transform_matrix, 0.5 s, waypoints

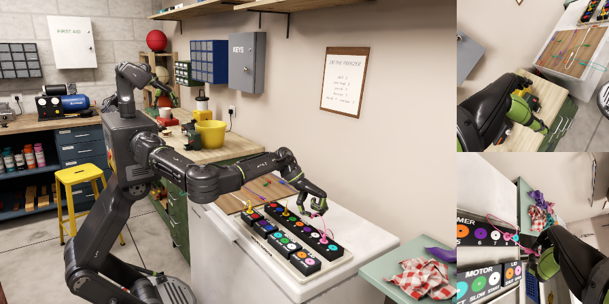R 452 -617 152, -18 -32 -93, 83 -55 3, 1, tips 18 34 106, 19 56 108, 7 45 63, -10 42 56, -22 42 51. L 300 398 367, -1 0 -100, -87 49 1, 96, tips 15 12 123, 21 -106 124, 4 -106 125, -13 -107 122, -28 -104 102. Base. Camera -200 -1198 686, 46 82 -34, 87 -49 0
right matrix: 0.524 0.832 -0.185 0.452 0.767 -0.555 -0.323 -0.617 -0.371 0.028 -0.928 0.152; gripper: 0.001; thumb: 0.018 0.034 0.106; index: 0.019 0.056 0.108; middle: 0.007 0.045 0.063; ring: -0.010 0.042 0.056; little: -0.022 0.042 0.051
left matrix: -0.494 -0.870 -0.010 0.300 -0.870 0.494 0.002 0.398 0.003 0.010 -1.000 0.367; gripper: 0.096; thumb: 0.015 0.012 0.123; index: 0.021 -0.106 0.124; middle: 0.004 -0.106 0.125; ring: -0.013 -0.107 0.122; little: -0.028 -0.104 0.102
base: 0.000 0.000 0.000

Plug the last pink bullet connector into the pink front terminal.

right matrix: 0.258 0.954 -0.155 0.399 0.794 -0.301 -0.529 -0.692 -0.551 0.013 -0.834 0.125; gripper: 0.000; thumb: 0.018 0.040 0.103; index: 0.020 0.048 0.104; middle: 0.007 0.045 0.062
left matrix: -0.494 -0.870 -0.010 0.300 -0.870 0.494 0.001 0.399 0.004 0.009 -1.000 0.367
